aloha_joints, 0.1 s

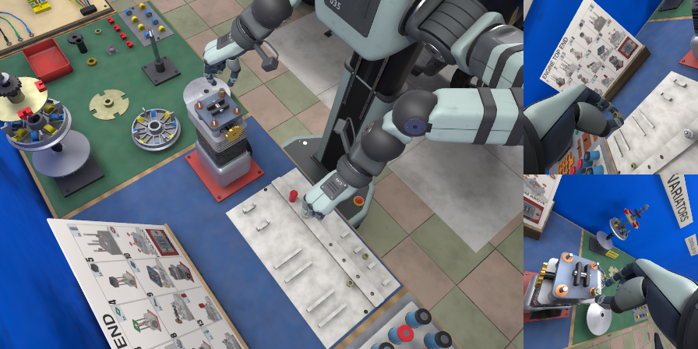R joints 147 -11 54 109 65 -20 52, 446 -30 283, 0 0 -100, 80 -60 0, 12, tips 13 23 104, 12 57 106, 5 37 63, -8 34 56. L joints 141 67 38 131 56 20 -36, 444 293 211, 0 0 -100, -100 2 0, 3, tips 12 -29 104, 13 -49 105, 5 -38 52, -8 -36 47. Torso joints 825. Base. Camera 723 452 880, -31 -37 -88, -80 59 4
[2.469, 1.175, 0.668, 2.293, 0.971, 0.342, -0.622, 0.03, 0.012, -0.029, 0.104, 0.013, -0.049, 0.105, 0.005, -0.038, 0.052, -0.008, -0.036, 0.047, 2.558, -0.191, 0.950, 1.909, 1.126, -0.355, 0.908, 0.15, 0.013, 0.023, 0.104, 0.012, 0.057, 0.106, 0.005, 0.037, 0.063, -0.008, 0.034, 0.056, 0.825, 0.000, 0.000, 0.000]

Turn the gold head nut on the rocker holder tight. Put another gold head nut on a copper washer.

[2.469, 1.172, 0.669, 2.294, 0.971, 0.342, -0.619, 0.00, 0.013, -0.038, 0.101, 0.015, -0.040, 0.101, 0.005, -0.038, 0.052, -0.008, -0.036, 0.047, 2.561, -0.158, 0.955, 1.945, 1.104, -0.306, 0.865, 0.15, 0.013, 0.023, 0.104, 0.011, 0.057, 0.106, 0.005, 0.037, 0.063, -0.008, 0.033, 0.055, 0.825, 0.000, 0.000, 0.000]
